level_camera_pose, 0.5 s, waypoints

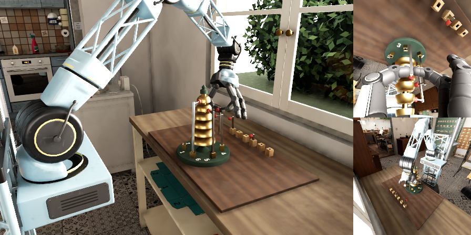R 173 357 1069, -16 93 -34, 81 -8 -58, 1, tips 0 -15 157, 30 95 176, 0 10 159, -30 95 177. Base. Camera 529, -1 33 94, 100 2 0
R543589517484593466581492442001t500500500i500500500m500500500r500500500 B500500500

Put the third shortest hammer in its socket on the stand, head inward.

R538590515484593466581492442000t500508496m500487493r500500499
